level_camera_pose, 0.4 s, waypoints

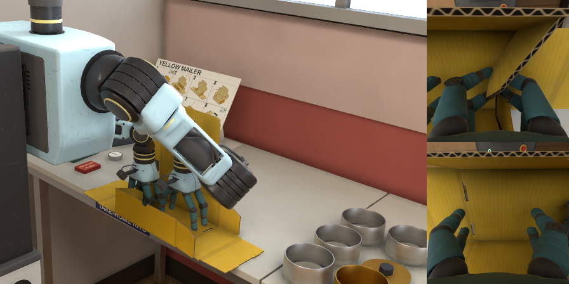R -43 703 1334, 0 100 0, -73 0 68, 107, tips 18 -61 131, 19 62 131, -19 61 131, -19 -61 131. L -157 727 1433, 0 100 -1, -73 1 69, 0, tips 18 0 127, 19 -15 127, -19 -6 126, -19 9 127. Base. Camera 1520, 2 35 94, 100 -6 0
R489676584500600500427500568107t500500500i500500500m500500500r500500500 L461682608500600499427501569000t500500500i500500500m500500500r500500500 B500500500

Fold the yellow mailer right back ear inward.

R494676580496600504427494568099t500505500i500494500m500495500r500505500 L461684608500600500427500568000t501483489i499511497m500513493r500488494
